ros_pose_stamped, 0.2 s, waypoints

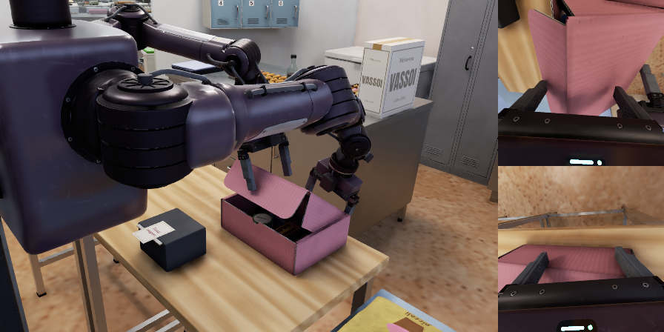R 649 -60 66, -1 27 -96, 1 -96 -27, 110. L 506 3 170, 0 -35 -94, 100 1 -1, 110. Base. Camera -135 -614 603, 62 67 -41, 74 -67 3
right_pose: {position: {x: 0.6489, y: -0.0599, z: 0.0662}, orientation: {x: -0.990, y: -0.003, z: 0.002, w: 0.138}}
right_gripper: {position: 0.1098}
left_pose: {position: {x: 0.5061, y: 0.0028, z: 0.1702}, orientation: {x: 0.691, y: 0.701, z: -0.126, w: 0.122}}
left_gripper: {position: 0.1100}
base: {forward: 0.0000, left: 0.0000, turn_left: 0.000}

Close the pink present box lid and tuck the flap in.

right_pose: {position: {x: 0.6487, y: -0.0596, z: 0.0659}, orientation: {x: -0.990, y: -0.004, z: 0.003, w: 0.138}}
left_pose: {position: {x: 0.5190, y: 0.0030, z: 0.1278}, orientation: {x: 0.692, y: 0.701, z: -0.120, w: 0.128}}
left_gripper: {position: 0.1095}
base: {forward: 0.0000, left: 0.0003, turn_left: 0.000}
